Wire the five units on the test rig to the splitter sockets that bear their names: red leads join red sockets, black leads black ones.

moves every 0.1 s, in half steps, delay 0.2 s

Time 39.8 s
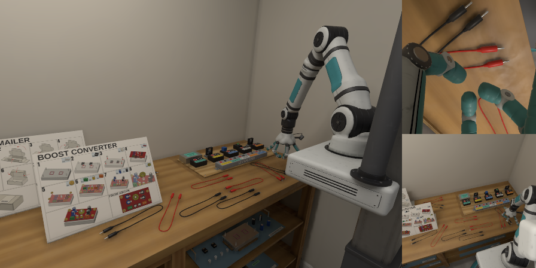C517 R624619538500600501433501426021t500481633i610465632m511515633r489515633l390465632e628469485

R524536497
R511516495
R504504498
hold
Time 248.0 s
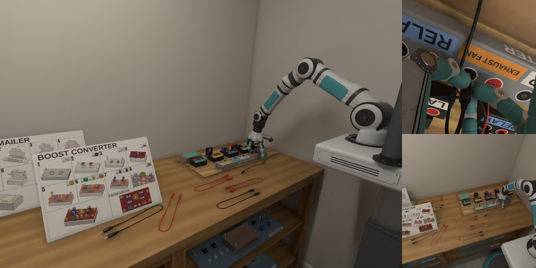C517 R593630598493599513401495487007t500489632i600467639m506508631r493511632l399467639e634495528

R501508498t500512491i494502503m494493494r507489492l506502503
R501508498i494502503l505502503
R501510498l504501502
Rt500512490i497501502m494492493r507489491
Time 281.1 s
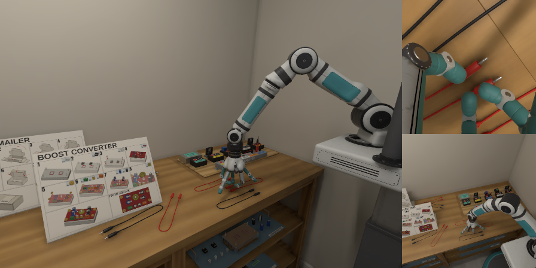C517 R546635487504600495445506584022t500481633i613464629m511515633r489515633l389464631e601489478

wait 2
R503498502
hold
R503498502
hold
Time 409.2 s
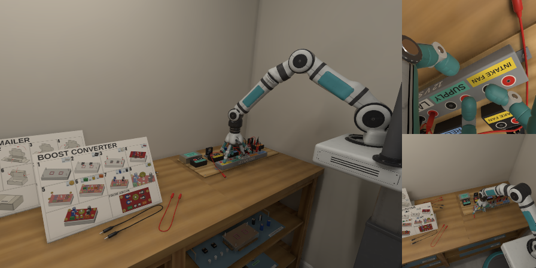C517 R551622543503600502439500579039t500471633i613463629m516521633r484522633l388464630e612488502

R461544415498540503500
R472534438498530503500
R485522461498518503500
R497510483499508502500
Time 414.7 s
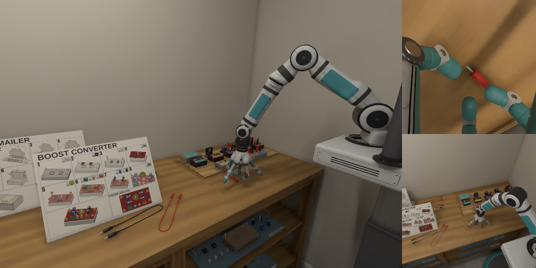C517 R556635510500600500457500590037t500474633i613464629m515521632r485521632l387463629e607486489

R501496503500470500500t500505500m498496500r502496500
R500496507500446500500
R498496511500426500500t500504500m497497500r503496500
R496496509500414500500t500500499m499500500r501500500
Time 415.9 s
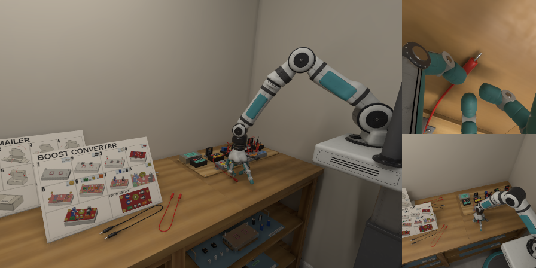C517 R554635515502600500404502472023t500481632i610464632m512516632r488516632l390464632e606488491

R502500501500494500500
hold
hold
R504514498
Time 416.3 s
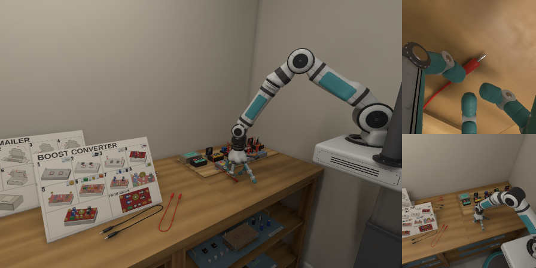C517 R553635515502600500408502461024t500480633i612464629m512516633r488516633l388463630e606489491

R504532498
R503538499
R503532499
R503520499
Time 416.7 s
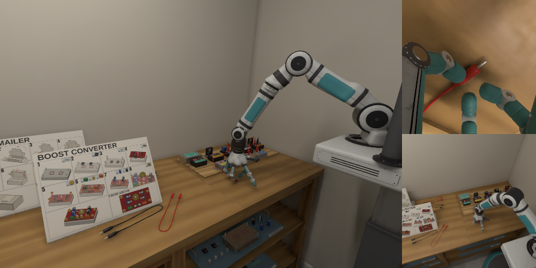C517 R553640515502600500408502461024t500480633i612463629m512516633r488516633l388463630e604491492

R503510499
hold
R503500499
Rt500502500m499498500r501498500
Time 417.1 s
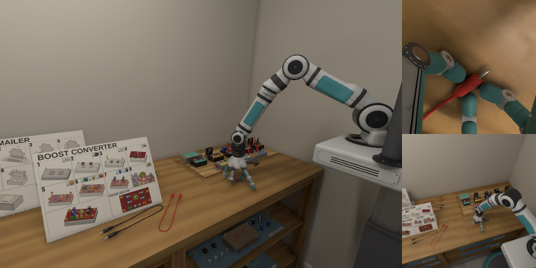C517 R553644515502600500408502461024t500480633i612463629m512516633r488516633l388463630e602495493

Rt500505500m497496500r503496500
Rt500505500m497496500
Rt500505500m497496500r503496500
Rt500505500m497496500r503496500
Rt500500499m497496500r500500501
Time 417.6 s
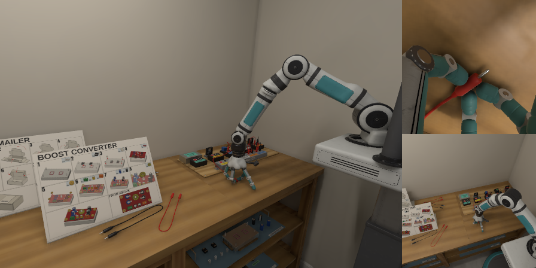C517 R553644515502600500408502461015t500485633i612463629m509513632r491513632l388463630e602495493

Rt500501500m500499500r500499500
Rt500503498i498501502m499499498r501498498l502501502
Ri495502504m500500499l505502504
Ri494502505l506502505
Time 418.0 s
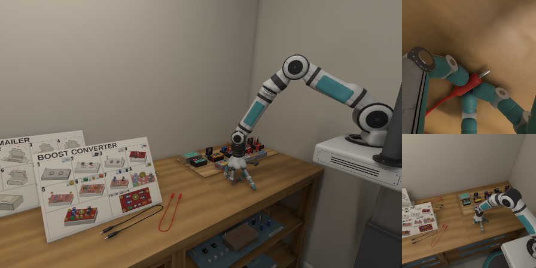C517 R553644515502600500408502461012t500486633i612464629m507510633r492512633l388463630e602495493

Ri494502505m500499499l506502505
Rl505502504
Ri496501503l505502504
Ri495501504l505502504
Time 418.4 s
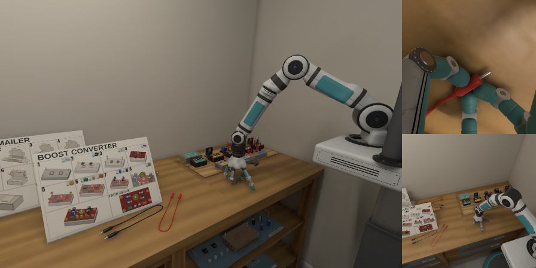C517 R553644515502600500408502461011t500487633i607466634m508511632r492512632l393465634e602495493

R503496499
R503488499
R503470499
R504448505500498500500
R508426520502492501500
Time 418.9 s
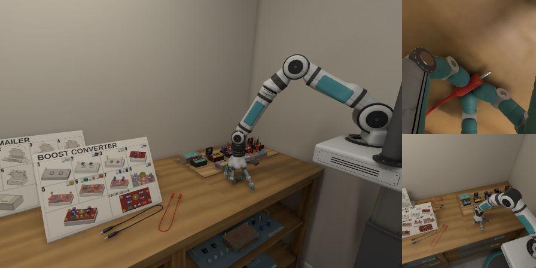C517 R554643515502600501408502461011t500487633i604466637m508511632r492512632l396466636e602494493

R516416540503484499500
R525428570504474498500
R534450593507466497500
R538468608508460496500
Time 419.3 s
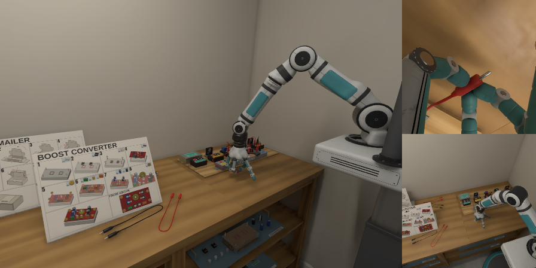C517 R555630519502600502410502456011t500487633i602467638m508511632r492512632l397467638e609485492

R539476613509458494500
R539482613509460494500
R537492605509462494500
R531516582506470495500
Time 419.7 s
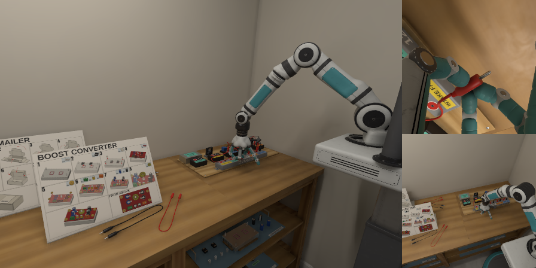C517 R562621542503600507427507433011t500487633i602467638m508511632r492512632l397467638e616482500

R521540555505480496500
R511550527504490498500
R504546508
R503536499
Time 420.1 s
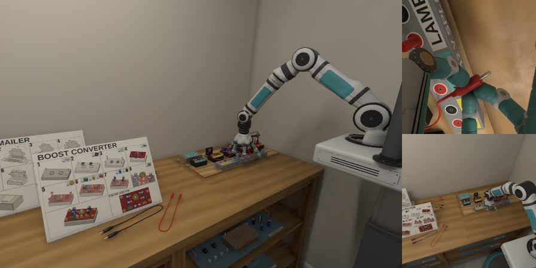C517 R568625560505599512444513418011t500487633i602466638m508511632r492512632l397467638e618487508

R501528498
R501522498
R502516497
R502514497
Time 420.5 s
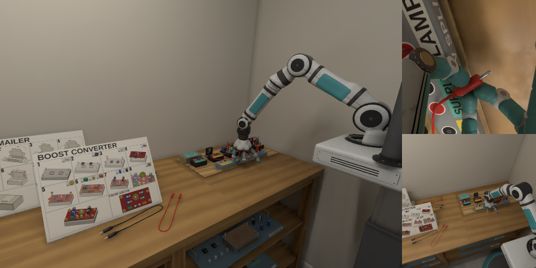C517 R568633561505599513445514418011t500487633i602467638m508511632r492512632l397467638e615493511

R505518496
R505520496
R503516495
R503504495
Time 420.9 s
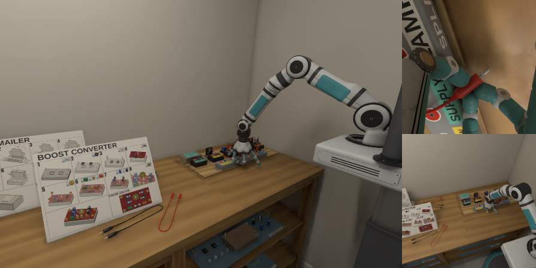C517 R568637560504599513445514418010t500487633i602467638m508511632r494511631l398467638e614494511

R506492495
R507464493m499497498l501500500
R509436494
R505414511500508500500
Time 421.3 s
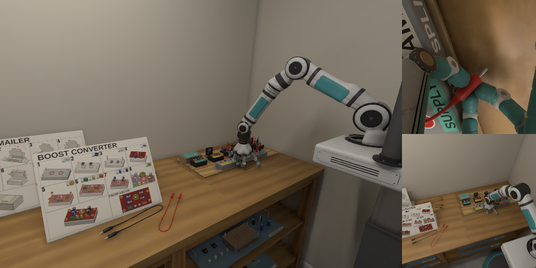C517 R569638559505599513445514418011t500487633i602467638m508512633r493511631l398467638e614495511

R499404530502518501500
R493410560502532501500
R489424587503546502500
R487448605505556503500
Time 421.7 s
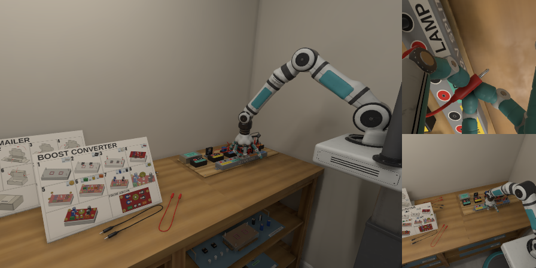C517 R569622562505599514440514421011t500487633i602467638m508511632r493511632l399467638e619485508

R485470608505558503500
R488506593505550503500
R492540572505538503500
R497574539503522502500
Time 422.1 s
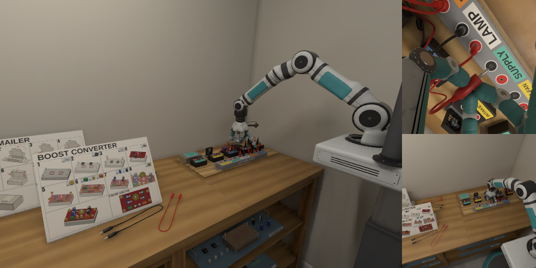C517 R566610582509599514415514450011t500487633i602467638m508511632r493511632l399467638e620490514

R500592514502510501500
R502582501502502501500
R501556498
R502534497
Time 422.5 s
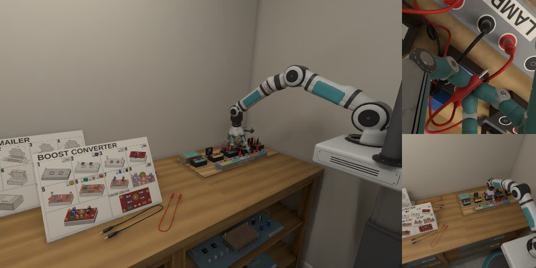C517 R564624593510599513406514468011t500487633i602467638m508511632r493511632l399467638e616506522

R505526496
R506514492
R507504486
R510494482
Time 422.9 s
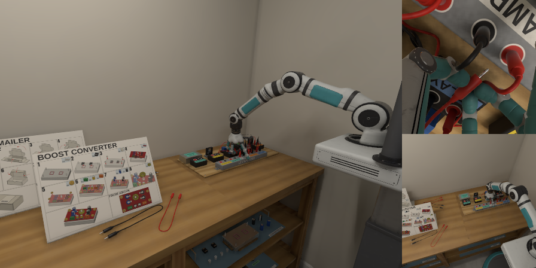C517 R564633592510599514406514468011t500487633i602467638m508511632r493511632l398467638e615511523

R511490481
R509490480
R510490482
R507482490m500498499l501501501
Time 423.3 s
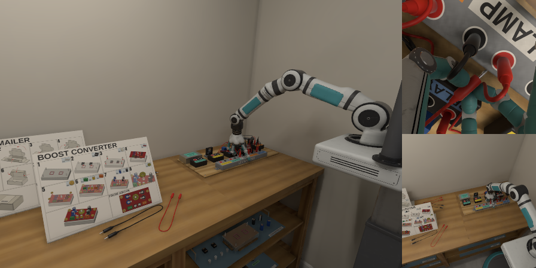C517 R565633590510599514406514468011t500487633i602467638m506512632r492511632l398466637e615508522

R504474498
R503464499
R503450499
R505426503500496500500
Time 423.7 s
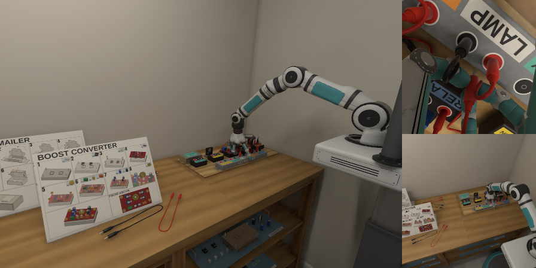C517 R566630587510599514406514468010t500488632i602467638m508512632r492510631l398466637e616505521

R507406512499490502500
R515418535495470504500
R521444558493450507500
R527472574493436510500
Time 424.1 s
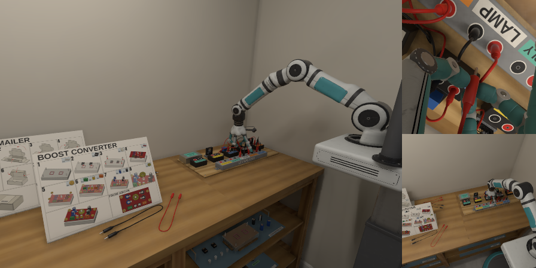C517 R566616588509599514408513464010t500488632i602467638m508512632r492510631l398467638e619496518

R529488578495432511500
R529496578497430512500
R528498577501428513500
R529500578503428514500
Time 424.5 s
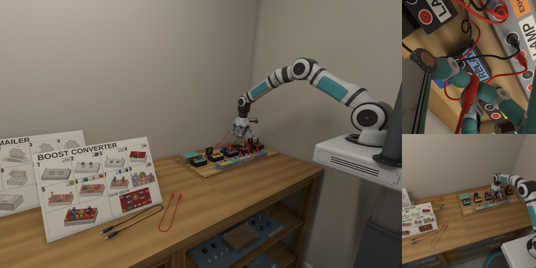C517 R571608603497599511430506429010t500488632i602467638m508512632r492510631l398467638e626496524

R526510568504438512500
R521524555505450511500
R512540532505470506500
R507550512502488504500
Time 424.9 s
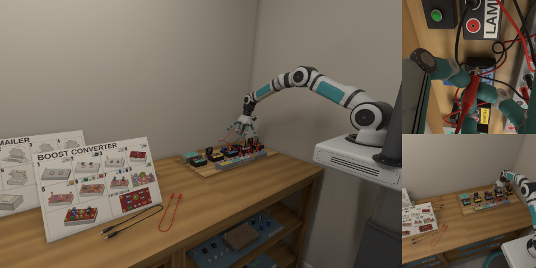C517 R576609619484598506473502404010t500488632i602467638m508512632r492510631l398467638e632506533

R501554498
R502554497502500501500
R501542498
R503528499
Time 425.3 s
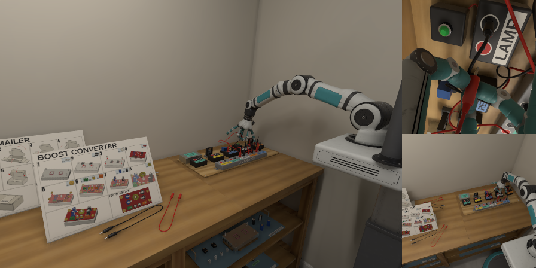C517 R577619623480598505487502401010t500488632i602467638m508512632r492510631l398467638e633516537

R503512499
hold
hold
hold
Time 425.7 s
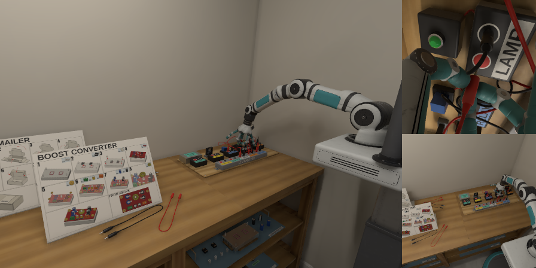C517 R577626623480598506487503401010t500488632i602467638m508512632r492510631l398467638e632520538

hold
hold
R501498496
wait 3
R502504497505490496500
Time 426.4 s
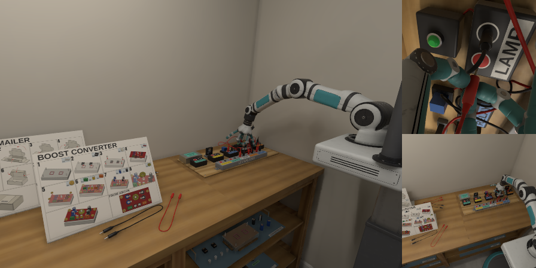C517 R577626623480598506487503401010t500488632i602467638m508512632r492510631l398467638e632519538

R500512493508482491500
R500514490510478490500
R498514492508480491500
R502512494506486495500
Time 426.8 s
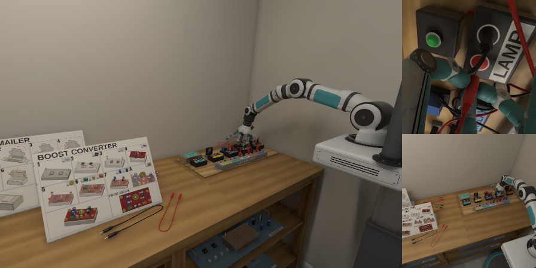C517 R577628623482598508493506400010t500488632i602467638m508512632r492510631l398467638e631519538

R504512498
R504508501
R504504501
R506500499
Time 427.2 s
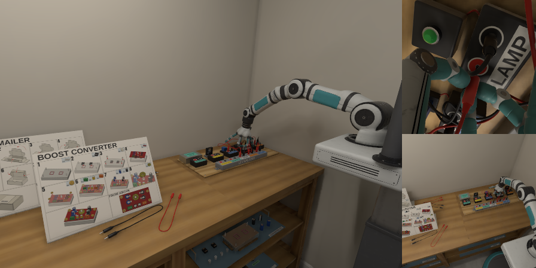C517 R577631622486598510504511401010t500488632i602467638m508512632r492510631l398467638e630520537

R509498497
R510498500
R509500501502500501500
R508500503
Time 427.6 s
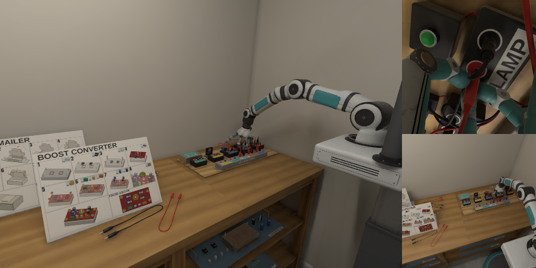C517 R578631622486598510504511401010t500488632i602467638m508512632r492510631l398467638e630520537

R508498503503500499500
R506498502503502499500
R504500501
R504500501502500501500
